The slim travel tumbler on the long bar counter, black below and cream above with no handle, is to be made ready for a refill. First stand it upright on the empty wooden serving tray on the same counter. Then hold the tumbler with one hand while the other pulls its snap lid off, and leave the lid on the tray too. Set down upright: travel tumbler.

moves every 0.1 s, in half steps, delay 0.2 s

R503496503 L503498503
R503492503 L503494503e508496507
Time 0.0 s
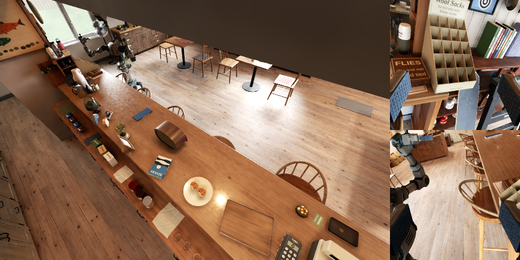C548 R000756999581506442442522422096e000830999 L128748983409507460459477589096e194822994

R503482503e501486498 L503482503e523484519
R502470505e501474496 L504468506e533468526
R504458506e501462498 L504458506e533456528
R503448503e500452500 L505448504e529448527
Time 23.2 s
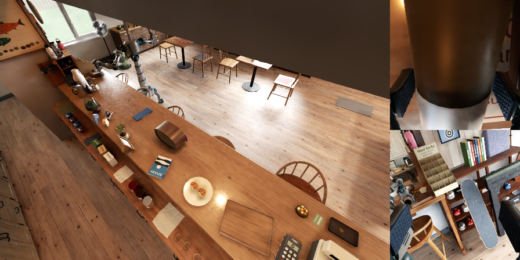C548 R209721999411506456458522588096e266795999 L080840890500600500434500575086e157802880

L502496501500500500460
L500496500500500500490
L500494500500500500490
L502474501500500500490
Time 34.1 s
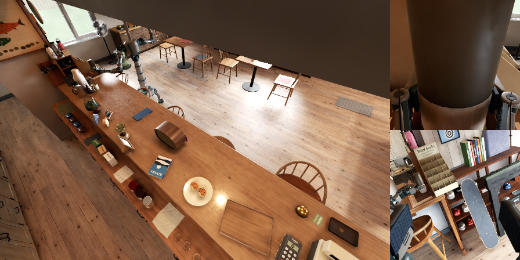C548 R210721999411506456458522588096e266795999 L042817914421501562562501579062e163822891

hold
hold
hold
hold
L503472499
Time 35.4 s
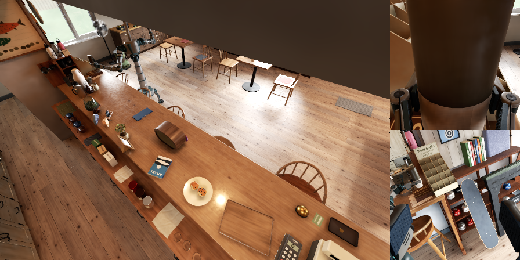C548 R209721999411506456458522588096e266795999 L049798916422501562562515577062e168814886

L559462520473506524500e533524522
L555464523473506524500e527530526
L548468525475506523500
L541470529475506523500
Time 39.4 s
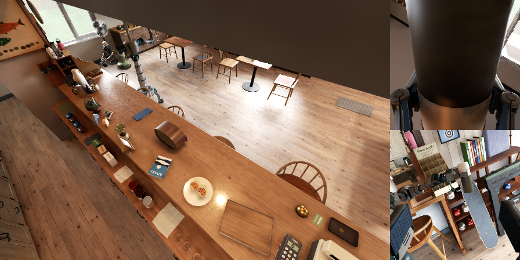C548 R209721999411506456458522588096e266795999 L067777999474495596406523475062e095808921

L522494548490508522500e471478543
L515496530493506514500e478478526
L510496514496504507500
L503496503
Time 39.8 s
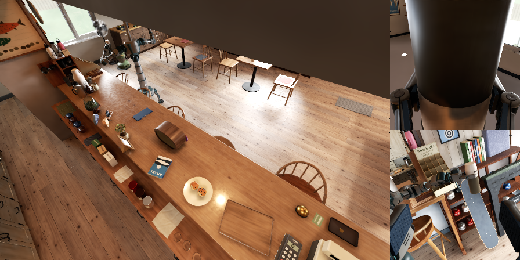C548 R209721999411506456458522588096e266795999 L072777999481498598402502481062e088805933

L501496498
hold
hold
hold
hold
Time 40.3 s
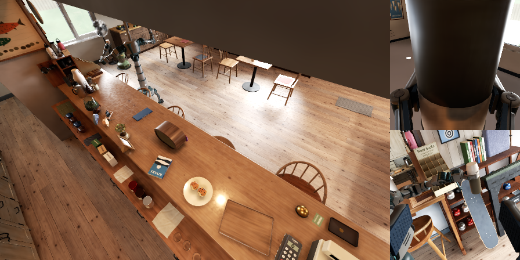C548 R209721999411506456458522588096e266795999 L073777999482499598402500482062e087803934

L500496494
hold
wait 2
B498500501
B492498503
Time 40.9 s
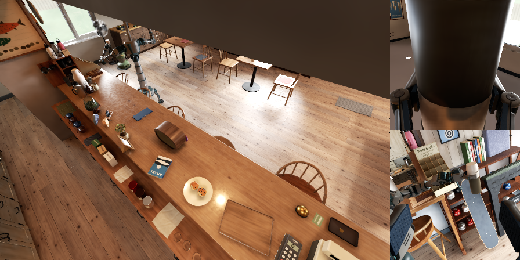C548 R209721999411506456458522588096e266795999 L073777999482499598402501482062e087803934

B483496507
B473494511
B464493514
B457491516
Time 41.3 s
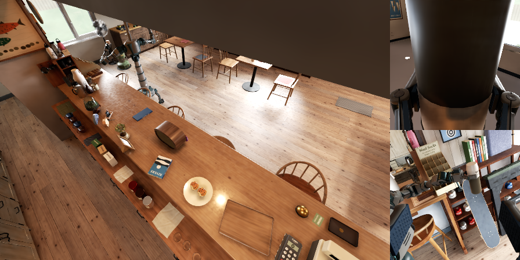C548 R211721999411507454457522587096e268795999 L075778999481500598402501481062e091803931

B450490519
B444488522
B440487524
B436486525
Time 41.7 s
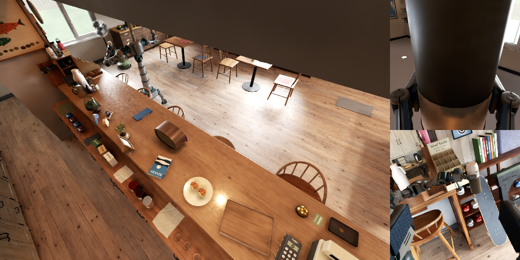C548 R224721999414507450452522585096e279795999 L091777999475499597403501475062e111803917

B434486526
B433486526
B434486526
B435486525
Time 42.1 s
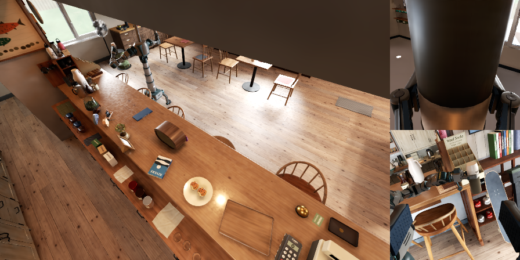C548 R243721999418506443445522581096e295795999 L115777999468499595405501468062e143803899

B438486524
B443487522
B449489520
B455491518
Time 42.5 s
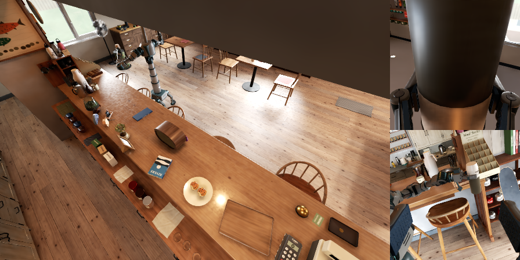C548 R263721999423506437440522577096e313795999 L140777999461499592408501461062e178803882

B462492515
L497498497 B470494512
B480496508
B489498504
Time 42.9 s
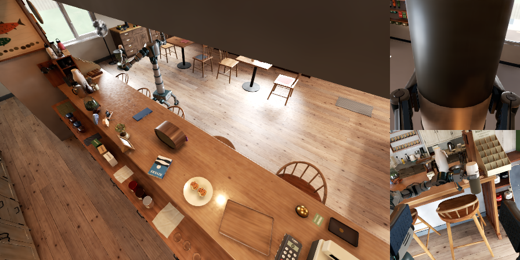C548 R276721999426506433436522573096e325795999 L157777993456499590410500456062e203803872

L495500496500500500500 B495500502
B494502502
B488503503
B481505505
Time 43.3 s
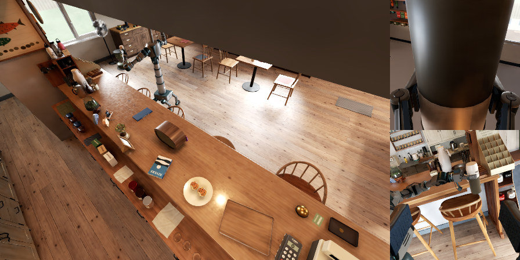C548 R279721999427506432435522573096e329795999 L161777990455500589411500455062e211803869

B474507507
B467509509
B460510511
B454512512
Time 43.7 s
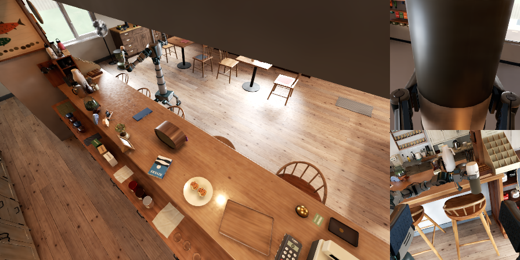C548 R284721999428506431434522572096e333795999 L167777983454500589411500454062e219803862

B449513514
B445514515
B441515516
B437516517
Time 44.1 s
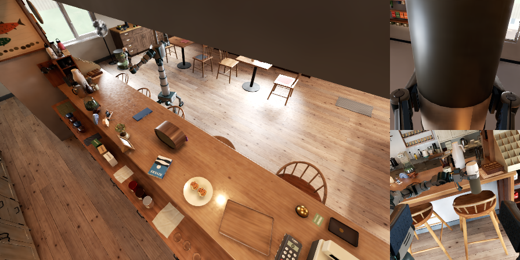C548 R298721999431506428431522569096e345795999 L185777963450499586413500450062e239803847

B434516518
B432517519
B431518519
L503496499 B431518519
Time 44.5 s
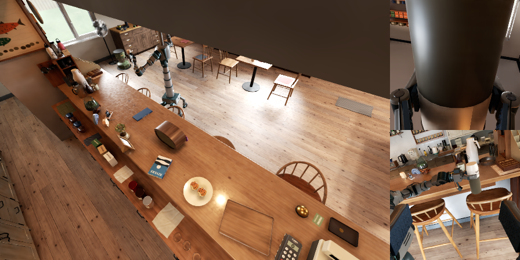C548 R317721999435506424427522565096e361795999 L209777940445499584416500445062e268803828

B431517519
B432517518
B434517518
B437516518
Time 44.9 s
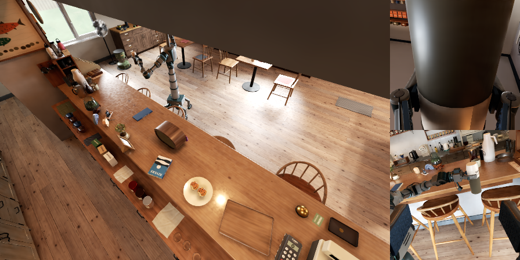C548 R339721999439506421424522561096e380795999 L236777916441499580420500441062e302803809

B440515516
B444514515
B449513514
B454512513
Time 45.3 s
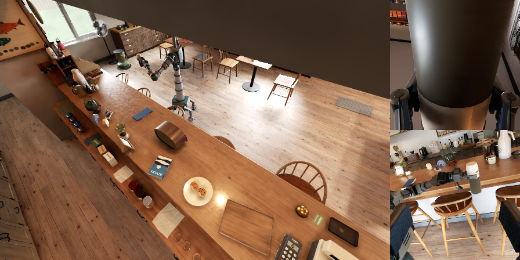C548 R359721999443506418421522557096e399795999 L262777896436499577423500436062e333803792

B459511511
B465509509
B472507508
B479505506
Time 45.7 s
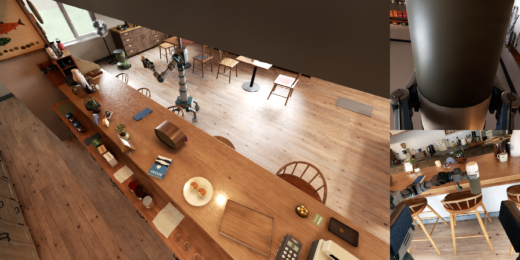C548 R374721994446506416418522554096e413795999 L281777883434499575425500434062e358803781

B486504504
B493502502
B496502501
B494504502
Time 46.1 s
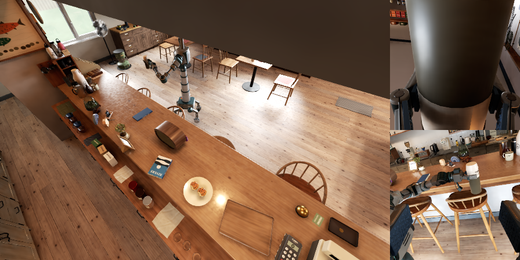C548 R380721990448506415418522552096e420795999 L289777877432499574426500432062e369803776

B489508504
B483513505
B477518507
B471521509
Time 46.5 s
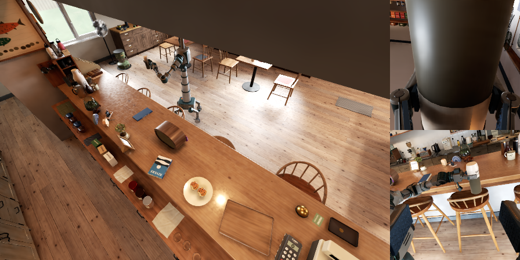C548 R382722989449506414417523551096e421795999 L292777875432500573427500432062e373803773

B465524510
B460528512
B457531513
B453533514
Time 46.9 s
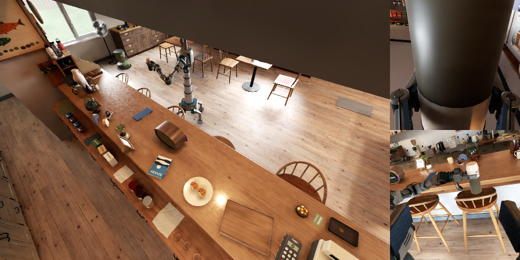C548 R391721976451506413416522549096e429794999 L303777861430500571429500430062e388802761

B449535516
B446537517
B444538517
B443540517
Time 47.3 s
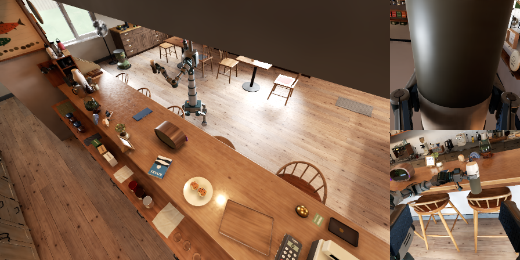C548 R406721958455506411414522546096e443794999 L324777839427499568432500427062e413802743

B442541517
B442541518
B442540518
B443540517
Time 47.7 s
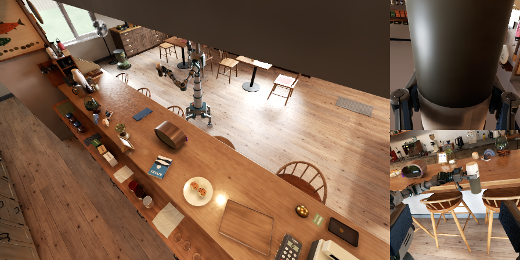C548 R429721934460506409411522541096e460795985 L354777811423499564436500423062e444803722

B444539517
B446537516
B449535515
B453533515
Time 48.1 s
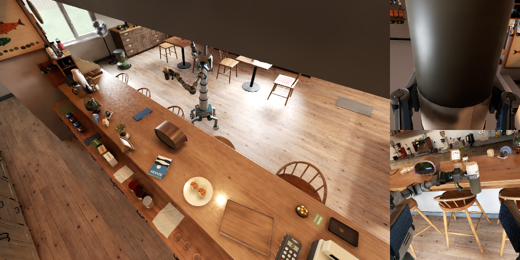C548 R450721914465506407409522536096e478795967 L381777787420499560440500420062e476803704

B457531514
B461528512
B466524510
B471520509
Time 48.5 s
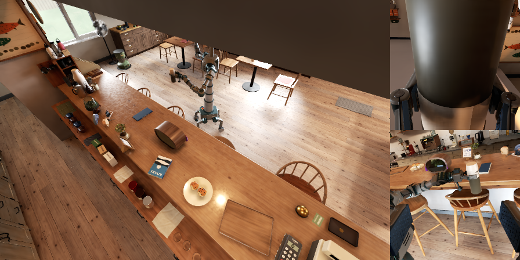C548 R468721898469506405408522532096e494795952 L405777768417499556444500417062e504803689

L500496506 B476517507
B482513505
B488509504
B494504502
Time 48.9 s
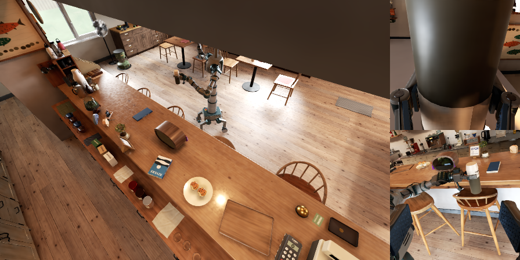C548 R478721890471507405407522530096e505795943 L418777758416499554446500416062e522803681

B497503501
B496506502
B492511503
B488517505
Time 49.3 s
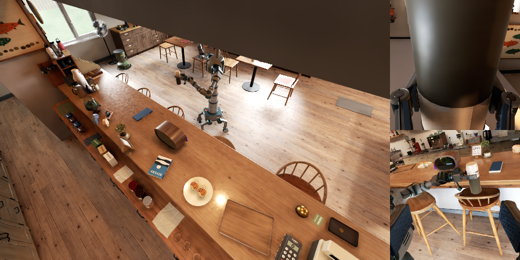C548 R481721888472506404407522529096e508795941 L422777756416499554446500416062e526803678

B483524507
B478530508
B474534509
B471538511
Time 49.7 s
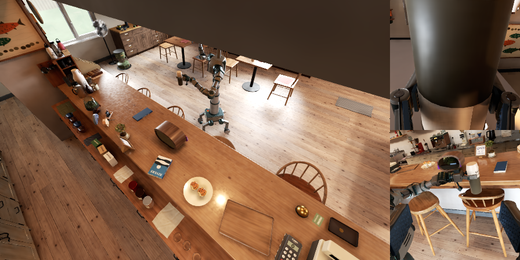C548 R487721881474506404406522527096e512794934 L430777748415500552448500415062e536802671

B468541513
B465545514
B463548514
B460551515
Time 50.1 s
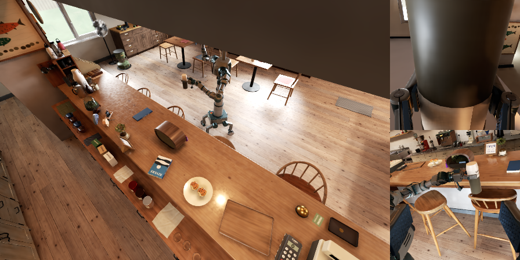C548 R500721861477507403405522524096e523794918 L449777726413499549451500413062e556802656

B458554516
B457556516
B457557516
B457557517
